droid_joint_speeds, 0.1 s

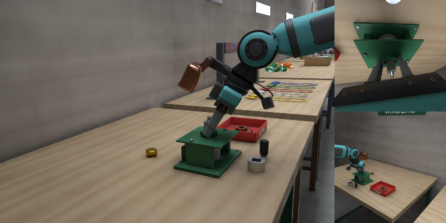R joints 14 -6 112 4 44 -9, 679 -140 88, 51 -7 -86, 13 99 0, 42. Camera 678 568 302, 15 -96 -23, -99 -14 -5

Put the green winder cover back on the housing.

[0.00, 0.00, 0.00, 0.00, 0.00, 0.00, 0.49]
